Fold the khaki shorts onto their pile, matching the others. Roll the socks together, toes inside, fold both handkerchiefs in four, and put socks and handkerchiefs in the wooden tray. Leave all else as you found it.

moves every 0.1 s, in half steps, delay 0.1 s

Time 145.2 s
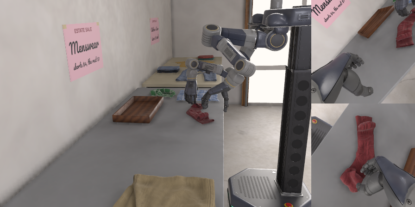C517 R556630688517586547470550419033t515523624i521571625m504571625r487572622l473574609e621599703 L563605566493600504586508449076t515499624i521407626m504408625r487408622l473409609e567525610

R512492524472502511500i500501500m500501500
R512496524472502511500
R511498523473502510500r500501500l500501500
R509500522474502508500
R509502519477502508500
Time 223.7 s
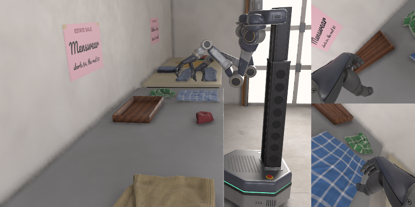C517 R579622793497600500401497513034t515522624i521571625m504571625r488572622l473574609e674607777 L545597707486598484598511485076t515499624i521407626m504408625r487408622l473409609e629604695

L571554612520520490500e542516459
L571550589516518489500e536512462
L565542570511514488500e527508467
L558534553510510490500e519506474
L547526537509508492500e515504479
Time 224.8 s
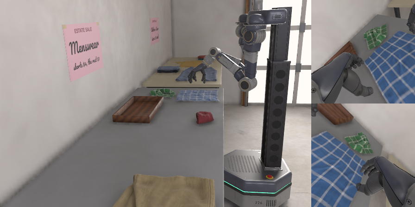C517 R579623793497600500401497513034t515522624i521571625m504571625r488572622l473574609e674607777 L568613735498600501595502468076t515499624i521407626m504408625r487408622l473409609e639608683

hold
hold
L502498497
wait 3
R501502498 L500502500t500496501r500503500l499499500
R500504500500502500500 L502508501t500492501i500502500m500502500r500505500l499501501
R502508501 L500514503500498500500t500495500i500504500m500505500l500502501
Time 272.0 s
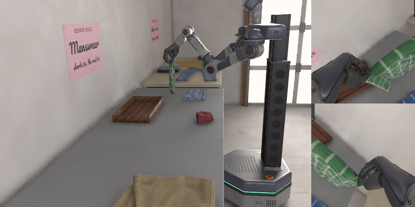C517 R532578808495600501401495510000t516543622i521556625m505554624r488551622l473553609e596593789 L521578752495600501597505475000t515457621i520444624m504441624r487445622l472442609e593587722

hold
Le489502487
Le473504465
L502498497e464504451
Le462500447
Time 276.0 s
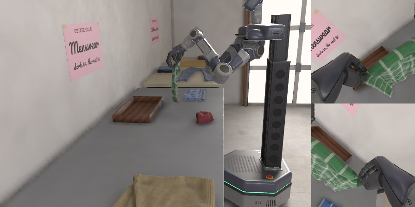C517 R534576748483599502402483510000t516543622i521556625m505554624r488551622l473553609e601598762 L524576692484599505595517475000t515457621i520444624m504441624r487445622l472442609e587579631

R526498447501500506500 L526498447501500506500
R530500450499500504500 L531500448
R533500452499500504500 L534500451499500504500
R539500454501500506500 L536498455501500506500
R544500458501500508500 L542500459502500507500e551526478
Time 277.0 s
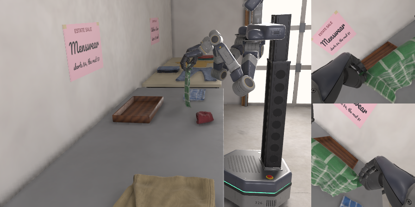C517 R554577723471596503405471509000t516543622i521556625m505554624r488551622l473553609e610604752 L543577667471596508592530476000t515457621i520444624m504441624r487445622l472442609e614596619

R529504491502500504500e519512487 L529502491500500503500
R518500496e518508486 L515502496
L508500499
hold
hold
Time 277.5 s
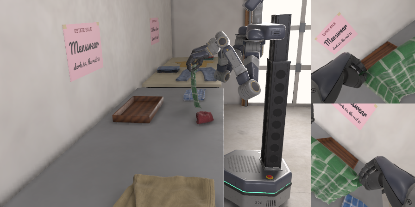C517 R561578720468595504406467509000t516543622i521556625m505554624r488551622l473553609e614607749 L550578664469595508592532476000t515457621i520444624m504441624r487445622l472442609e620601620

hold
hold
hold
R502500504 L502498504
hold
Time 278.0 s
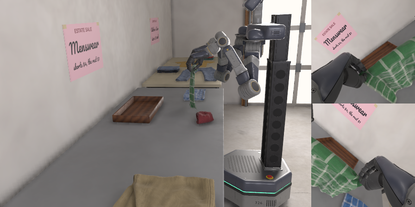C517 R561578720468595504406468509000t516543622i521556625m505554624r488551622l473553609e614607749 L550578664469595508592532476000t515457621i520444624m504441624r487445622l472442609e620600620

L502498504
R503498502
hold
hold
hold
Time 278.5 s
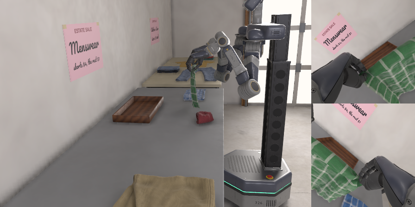C517 R561578721468595504406468509000t516543622i521556625m505554624r488551622l473553609e614607750 L550578665469595508592532476000t515457621i520444624m504441624r487445622l472442609e620600620

hold
hold
hold
hold
hold
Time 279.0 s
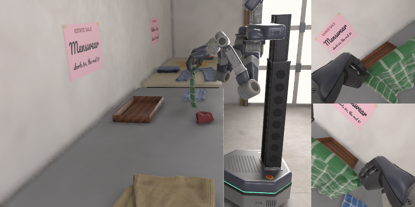C517 R561578721468595504406468509000t516543622i521556625m505554624r488551622l473553609e614607750 L550578665469595508592532476000t515457621i520444624m504441624r487445622l472442609e620600620

hold
hold
hold
hold
hold
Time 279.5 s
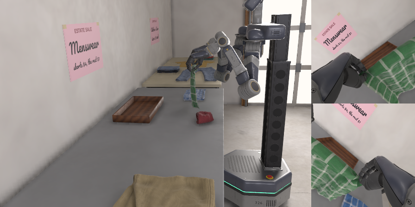C517 R561578721468595504406468509000t516543622i521556625m505554624r488551622l473553609e614607750 L550578665469595508592532476000t515457621i520444624m504441624r487445622l472442609e620600620

hold
hold
hold
hold
hold
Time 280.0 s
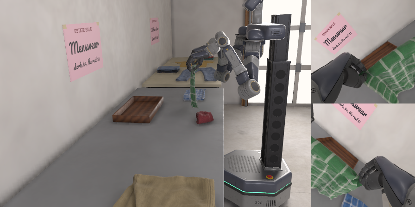C517 R561578721468595504406468509000t516543622i521556625m505554624r488551622l473553609e614607750 L550578665469595508592532476000t515457621i520444624m504441624r487445622l472442609e620600620

hold
hold
hold
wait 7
R500504503 L500504503
R498510503 L498510503
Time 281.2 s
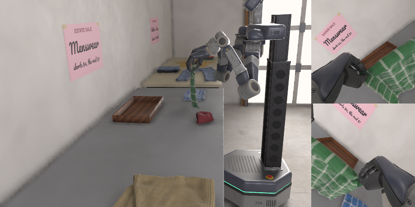C517 R561578721468595504406468509000t516543622i521556625m505554624r488551622l473553609e614607750 L550578665469595508592532476000t515457621i520444624m504441624r487445622l472442609e620600620

R494520505498500499500 L495518504498500499500
R488528506500500497500 L489526504500500497500
R481532506501500496500 L480532507498500496500e504512508
R474534505499500494500 L472534507498500496500
R467530508499500494500 L467530508499500494500
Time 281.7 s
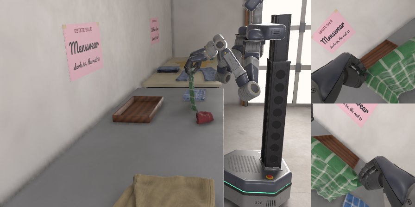C517 R556585722471596504405470509000t516543622i521556625m505554624r488551622l473553609e617611753 L546585666471596507592530476000t515457621i520444624m504441624r487445622l472442609e621604623

R463524510499500494500 L463524510498500493500
R461522509498500493500 L461520509498500493500
R458520509498500493500 L461518509499500494500
R458518509499500494500 L460518510498500496500
R460516510499500494500 L460518510498500496500
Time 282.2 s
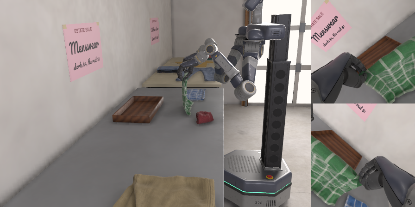C517 R546592724477597502403476510000t516543622i521556625m505554624r488551622l473553609e615610755 L536592668477597506594524475000t515457621i520444624m504441624r487445622l472442609e616603624

R460518510499500494500 L460518510499500494500
R461520509499498494500 L460518510498500493500
R463524510499500494500 L461522509498500496500e476488502
R466526509498500496500 L464526508498500496500
R468530506500500497500 L468530506498498496500
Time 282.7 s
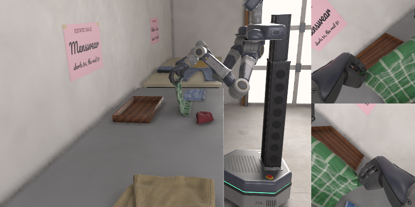C517 R535598726483599502402483510000t516543622i521556625m505554624r488551622l473553609e612608756 L524598670483598505595518475000t515457621i520444624m504441624r487445622l472442609e608600626

R468530509501500496500 L470530507498500496500
R468532509499500494500 L470532510499500494500
R470532507498500496500 L468532509
R470532507500500497500 L470530507500500497500
R468530509 L470530507
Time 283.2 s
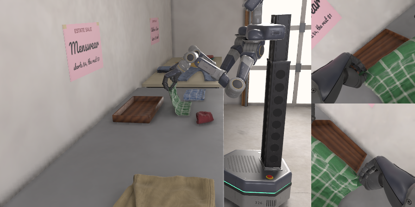C517 R525607728488599501401488509000t516543622i521556625m505554624r488551622l473553609e610607758 L514607672488599503596513475000t515457621i520444624m504441624r487445622l472442609e603599629

R468530509498500499500 L468530509498500499500
R470532507 L470532507
R470532507498500499500 L470532507498500499500
R470532507 L470532507
R472528507500500500500 L474526505500500500500
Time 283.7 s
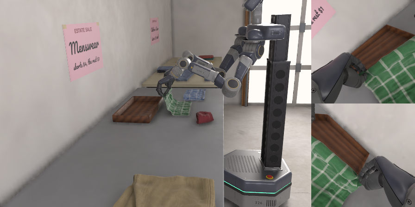C517 R515618730490600501401490509000t516543622i521556625m505554624r488551622l473553609e608605759 L504618674491600502596510475000t515457621i520444624m504441624r487445622l472442609e598599634

R478524506501500498500 L478522506500500500500e487492508
R486516505 L486516505
R493508502 L493508502500500500500
R499502502 L499502502
hold
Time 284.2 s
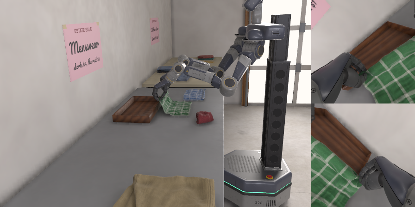C517 R510623730491600501401491509000t516543622i521556625m505554624r488551622l473553609e607604759 L499623674492600502596509474000t515457621i520444624m504441624r487445622l472442609e596598635

hold
R507496500 L507496500
R513494499 L511494498
R522492497498500499500 L521492495498500499500
R529492494 L531490495
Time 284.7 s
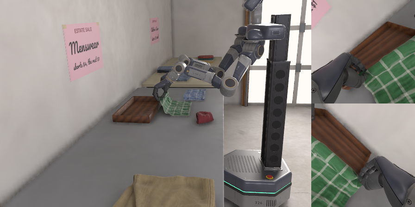C517 R512622730491600501401491509000t516543622i521556625m505554624r488551622l473553609e607604759 L501622674491600502596509475000t515457621i520444624m504441624r487445622l472442609e597599635

R538492493500500497500 L539492494500500497500
R543492492 L543494492
R545498493 L543496492500500497500
R545502493500500497500 L545502493
R545508493 L544506495
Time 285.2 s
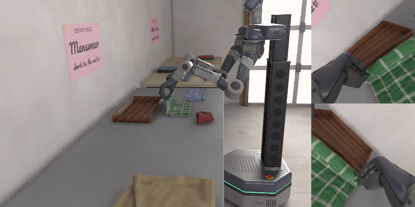C517 R522621728493600501401493509000t516543622i521556625m505554624r488551622l473553609e612609759 L511621672493600502597507475000t515457621i520444624m504441624r487445622l472442609e603602632

R542510494 L544510495500500497500e530514493
R541512495500500497500 L542512494e530512493
R542512494 L542512494
R542516494 L542514494500500497500
R539518494501500498500 L541516495
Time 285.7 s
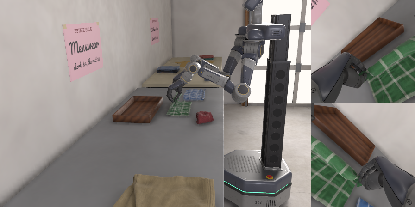C517 R534625725495600500401495509000t516543622i521556625m505554624r488551622l473553609e619614760 L523625670495600502597506475000t515457621i520444624m504441624r487445622l472442609e613608631

R539520494500500497500 L538520496
R539520494500500497500 L539522494498500496500
R538522496501500496500 L539522494
R535522496499500494500 L536522495498500496500
R532522497 L531520495498500496500
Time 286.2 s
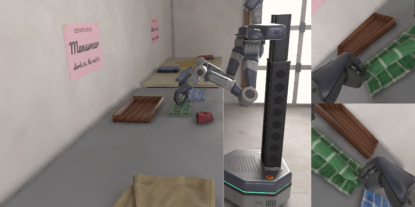C517 R544631724498600501400498509000t516543622i521556625m505554624r488551622l473553609e626619762 L534631668497600501597503475000t515457621i520444624m504441624r487445622l472442609e624614633

R528518496500500497500 L527518497
R520514497 L520512497500500497500e514506501
R513508499 L513508499e506500495
Le501498498
hold
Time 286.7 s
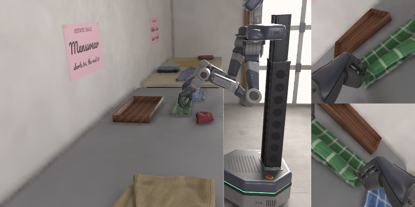C517 R550635723500600500400499509000t516543622i521556625m505554624r488551622l473553609e630622763 L539635667500600500597500475000t515457621i520444624m504441624r487445622l472442609e630617635

hold
hold
R503500502 L504500501
R504502501 L506502499
R507504500 L507504500
R510508500 L509506502
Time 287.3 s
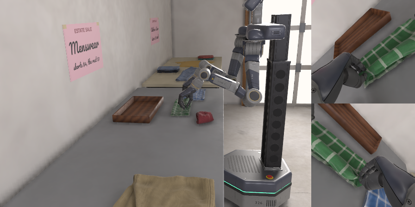C517 R550636723500600500400500510000t516543622i521556625m505554624r488551622l473553609e631622763 L539635666500600500597500475000t515457621i520444624m504441624r487445622l472442609e630617636

R510510500 L510508500
R510512500 L510512500
R510514500 L510514500
R508514499 L509514502500500503500
R506514499500500503500 L506514499
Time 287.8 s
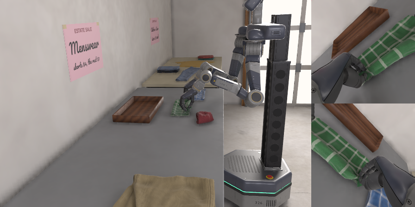C517 R552639722500600500400500510000t516543622i521556625m505554624r488551622l473553609e633623764 L541639666500600500597501475000t515457621i520444624m504441624r487445622l472442609e634619638

R504514501501500506500 L506514499502500504500
R502512501500500507500 L502512501502500507500
R496508502500500510500 L495508504501500508500
R489506504501500508500 L489504504501500508500
R486504505500500507500 L488502503500500507500
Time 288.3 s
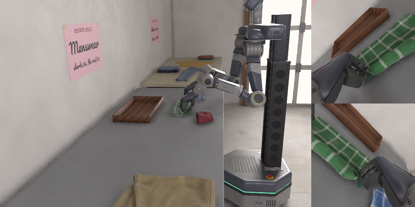C517 R552643722493600501401493509000t516543622i521556625m505554624r488551622l473553609e636625766 L541642666494600502597507475000t515457621i520444624m504441624r487445622l472442609e639622643

R486500505500500507500 L488502503501500506500
R486502505500500507500 L486502505502500507500
R486502505500500507500 L486500505501500508500
R486500505501500508500 L488500503501500508500
R489500504501500508500 L488500503502500507500
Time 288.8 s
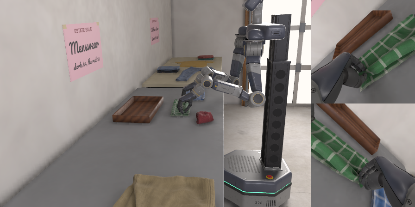C517 R547643723487599501401487509000t516543622i521556625m505554624r488551622l473553609e637625767 L536643667487599503596513475000t515457621i520444624m504441624r487445622l472442609e639623644

R490500503501500506500 L490500503501500506500
R493500502 L493498502501500506500
R496498502500500503500
hold
L502498501
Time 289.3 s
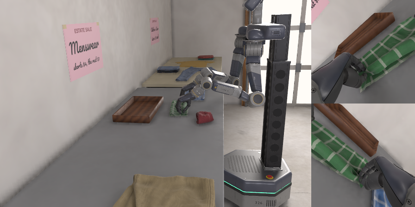C517 R544643724483598502402483509000t516543622i521556625m505554624r488551622l473553609e637625767 L534643668483598505595517475000t515457621i520444624m504441624r487445622l472442609e639623645

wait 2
R502494501 L499492502
R499486502 L498484503
R495472504498500499500 L495472504498500499500
R489460504 L491460506500500497500
R486452505500500497500 L486452505500500497500
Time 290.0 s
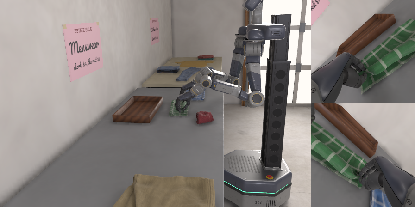C517 R544640724483599502402483509000t516543622i521556625m505554624r488551622l473553609e635625766 L533640668484599504595517475000t515457621i520444624m504441624r487445622l472442609e636622643

R484446505 L484448505e454470458
R482444507500500497500 L482444507500500497500e450466460
R481446509501500496500 L482444507500500497500e448464469
R478446509 L481446509
R478446509 L478448509
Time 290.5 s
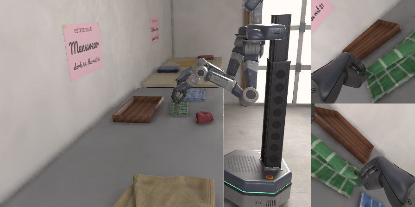C517 R538626725486599502401486509000t516543622i521556625m505554624r488551622l473553609e626620762 L528626669486599504596514475000t515457621i520444624m504441624r487445622l472442609e623614633

R478446509 L478448509
R477448508 L477446511
R476450509 L476448509
R474450511 L474450508
R474448511 L474448508
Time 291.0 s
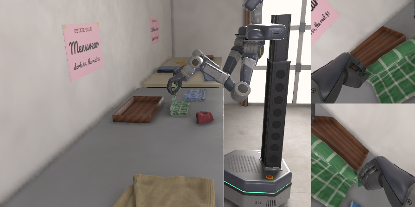C517 R531611727486599502401486509000t516543622i521556625m505554624r488551622l473553609e614611758 L520610672487599504596514475000t515457621i520444624m504441624r487445622l472442609e608603629

R474448508499500502500 L474448508e456456492
R475450507 L474450508
R475450507 L474450508
R472450507 L474450508
R471450509 L472448507
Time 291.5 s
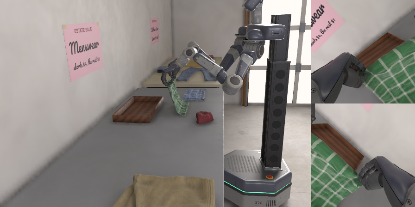C517 R524598729486599502401486509000t516543622i521556625m505554624r488551622l473553609e607603756 L513598673487599504596514475000t515457621i520444624m504441624r487445622l472442609e599593628

R472450507 L472450507
R474450505 L474450505
R475456507 L475454507
R480462507 L478462506
R486474505 L486474505e485472504
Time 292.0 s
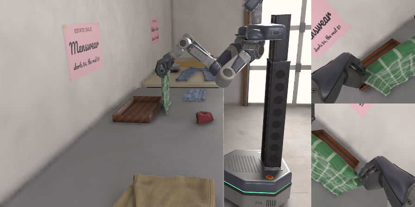C517 R515585731486599502401486509000t516543622i521556625m505554624r488551622l473553609e599591755 L504585675487599504596514475000t515457621i520444624m504441624r487445622l472442609e589582630

R493484502 L495482504
R499492502 L499490502
hold
R503498502
hold
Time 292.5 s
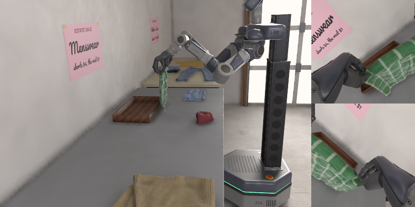C517 R513581731486599502401486509000t516543622i521556625m505554624r488551622l473553609e597587754 L502581675487599504596514475000t515457621i520444624m504441624r487445622l472442609e587578631

hold
hold
hold
hold
hold
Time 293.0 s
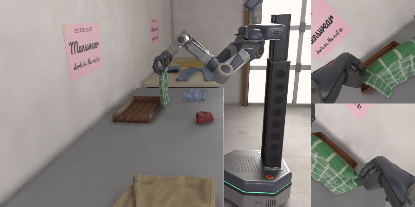C517 R513581731486599502401486509000t516543622i521556625m505554624r488551622l473553609e597587754 L502581675486599504596514475000t515457621i520444624m504441624r487445622l472442609e587578631

hold
hold
R503504502 L504504501
R507510500 L507510500
R514518501 L516518499
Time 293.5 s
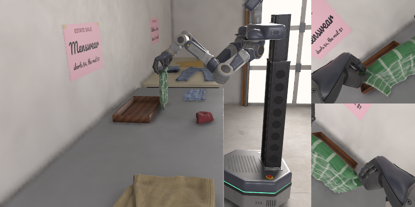C517 R513581731486599502401486509000t516543622i521556625m505554624r488551622l473553609e597588755 L502581675486599504596514475000t515457621i520444624m504441624r487445622l472442609e587579631

R521524498 L521524498
R530530497 L530528497
R538530496 L536528495
R542526494 L542526494
R545522493 L545522493
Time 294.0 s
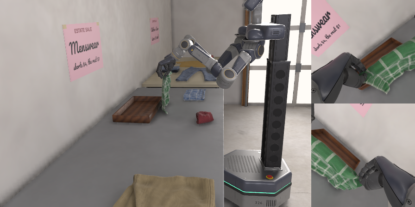C517 R519589730486599502402486509000t516543622i521556625m505554624r488551622l473553609e602596755 L508588674486599504596514475000t515457621i520444624m504441624r487445622l472442609e593586629

R546520494 L546520494
R546518494 L546520494
R545520493 L546518494e531522488
R545520493 L544518495e534522488
R544522495 L542522494
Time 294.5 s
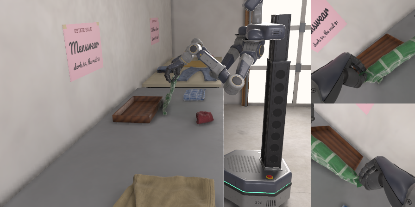C517 R531595728485599502402485509000t516543622i521556625m505554624r488551622l473553609e609605756 L520595672486599504596514475000t515457621i520444624m504441624r487445622l472442609e602595626

R541526495 L542526494
R539530494 L541530495
R539530494 L539532494
R536532495 L536532495
R535534496 L534534495
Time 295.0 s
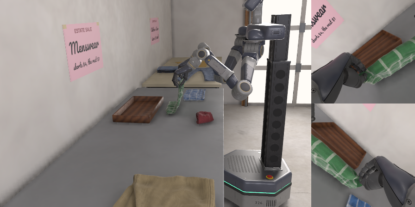C517 R542603726486599501402485509000t516543622i521556625m505554624r488551622l473553609e617612757 L531603670486599504596514475000t515457621i520444624m504441624r487445622l472442609e614604626

R534536498 L534534495
R532536497 L534536495
R534536495 L534536495e548528516
R534536495 L534534498
R534534495 L535534496
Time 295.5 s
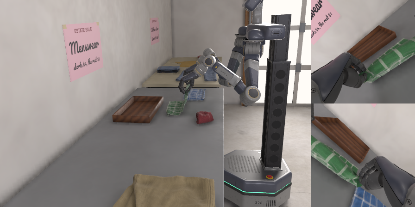C517 R551613724486599502401486509000t516543622i521556625m505554624r488551622l473553609e626619760 L540613668486599504596514475000t515457621i520444624m504441624r487445622l472442609e627613630

R534534495 L534534495
R535534496 L534534495
R535536496 L535536496
R534534495 L536536495
R534534495 L535534496e541530575
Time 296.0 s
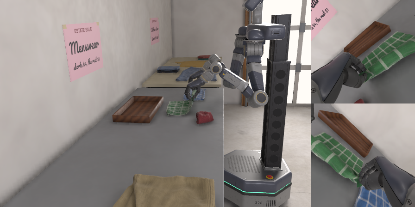C517 R560623722486599502401486509000t516543622i521556625m505554624r488551622l473553609e636625765 L550623666486599504596514475000t515457621i520444624m504441624r487445622l472442609e641622642

R535536496 L534534495e530532607
R535536496 L534534495e513530651
R532534497 L532532497
R532534497 L532532497
R530530497 L531532498e490486612
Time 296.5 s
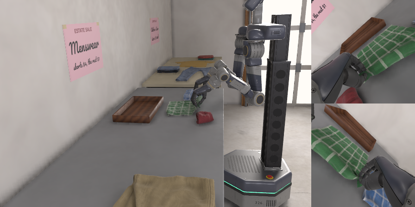C517 R570634721486599502401486509000t516543622i521556625m505554624r488551622l473553609e647628771 L559634664486599504596515476000t515457621i520444624m504441624r487445622l472442609e646629687

R526526495 L528528499e504486562
R521520495 L521520498e508490533
R511512498 L514512498e507494515
R506506499 L507506500
hold
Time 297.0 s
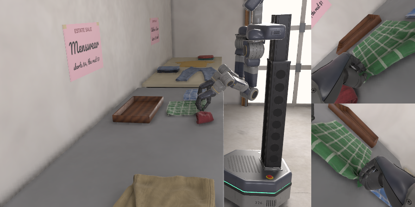C517 R575640720486599502401486509000t516543622i521556625m505554624r488551622l473553609e650629773 L565640664486599504596514475000t515457621i520444624m504441624r487445622l472442609e647626698

R502498501
hold
R502498501
hold
Rt501506498
R502502501500500497500t500503499i500496499m500501500r500502500l500502500 L500500500500500497500
Rt500495501i500501500m500504501r500507500l500506500 L500502500498500496500e505506479
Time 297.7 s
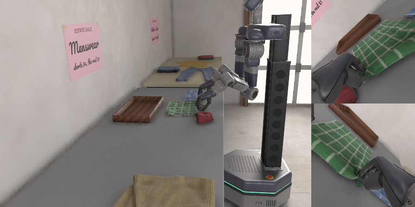C517 R576640720487599501401487509000t516543622i521556625m505554624r488551622l473554609e650629773 L565640664487599503596513475000t515457621i520444624m504441624r487445622l472442609e647627697

R500502500500500497500t499492502i500503501m499505501r500508500 L502502501498500496500e509506482
R500502500501500496500t500489502i500507501m499507501r500509500l500506500 L502502501500500497500t501497500e506504482
R502500501l500506500 L502500501500500497500t501501501i500501500m500499500r500498500l500498500e505504484
R502498501500500497500t500494500i500505500m500505500r500505500l500507500 L502498501t500510502i501495501m500496501r500492500l500493500e503502485
R502496501t500496500i500503500r500504500l500506500 Lt500514503i501492501m500494501r500491500l500493500e503502485
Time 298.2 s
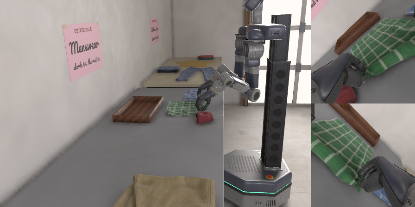C517 R575641720490599502401489509015t515532625i521562626m504562625r488562621l473563609e649629772 L565641664490599503596510475001t515458622i520443624m504441624r487444622l472441609e648628693

R502496501498500499500t500496500i500504500m500504500r500504500l500505500 L502496501498500499500t500513502i500492501m500494501r500492500l500492500
R502494501t500496500i500504500m500504500r500504500l500504500 L502494501500500497500t500509501i500493500m500495500r500494500l500493500
R502492501500500497500t500496500i500505500m500505500r500504500l500504500 L502492501t500506500i500495500m500496500r500495500l500494500
R500488500t500496500r500504500l500504500 L500488500t500505500i500496500m500496500r500495500l500495500
R500484500t500495500i500504500m500504500r500504500l500504500 L499484502498500499500t500505500i500495500m500495500r500495500l500495500
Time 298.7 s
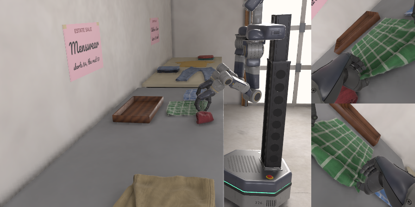C517 R575639720492600501401492509027t515526624i521568626m504568625r487568621l473570609e648629772 L565639664492600502596509475027t515474624i521432625m504432625r487432622l472430609e649628689

R499480502500502500500i500503500m500503500r500504500l500504500 L499478502
R496478502t500495500i500504500m500504500r500504500l500504500 L499476502501498498500t500505500i500495500m500495500r500496500l500496500
R496478502500502497500i500503500m500504500r500503500 L496478502r500497500
R493482502t500496500i500505500m500505500r500504500l500504500 L493482502498498499500t500505500i500496500m500496500r500495500l500496500
R488486503500502500500t500497500 L486486502498498499500m500497500
